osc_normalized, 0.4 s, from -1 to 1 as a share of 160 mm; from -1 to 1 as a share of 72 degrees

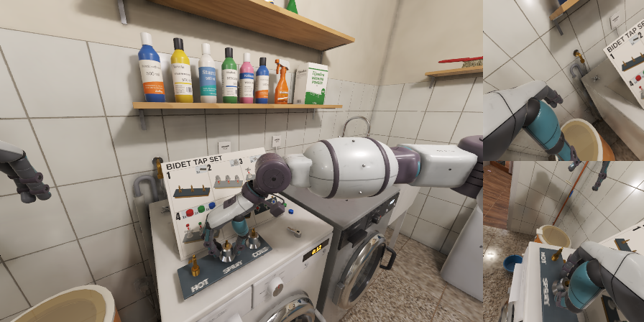R 591 -149 62, 0 -1 -100, 44 90 -1, 33, tips 21 31 153, 30 84 154, 6 84 154. L 642 223 262, 0 0 -100, -100 0 0, 119, tips 22 14 152, 30 -130 154, 6 -130 154. Base. Head -25 18. Camera 260 -40 434, 86 -40 -31, -42 -91 0

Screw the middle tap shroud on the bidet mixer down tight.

[-0.003, -0.004, 0.002, 0.006, -0.002, 0.447, 0.45, 0.000, 0.000, 0.000, 0.000, 0.000, 0.000, 0.000, 0.000, 0.000, 0.000, 0.000, 0.000, 0.000, 0.000, 0.000, -1.00, 0.000, 0.000, 0.000, 0.000, 0.000, 0.000, 0.000, 0.000, 0.000, 0.000, 0.000, 0.000, 0.000, 0.000]
